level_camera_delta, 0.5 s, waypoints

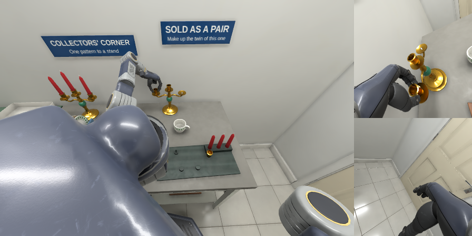R 495 471 -152, 0 100 0, 82 0 57, 96, tips 15 -12 123, 21 106 124, 4 106 125, -13 107 122, -28 104 102. L -142 479 715, 0 100 0, -86 0 -51, 23, tips 14 -28 124, 24 -66 125, 6 -65 125, -10 -42 56, -22 -42 51. Base. Head 55 46. Camera 664, 0 72 69, 100 0 0

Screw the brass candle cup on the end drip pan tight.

R500500500500500500500 L502499498500511500485t501490498i499503499m500504499r500500500l500500500 B500500500
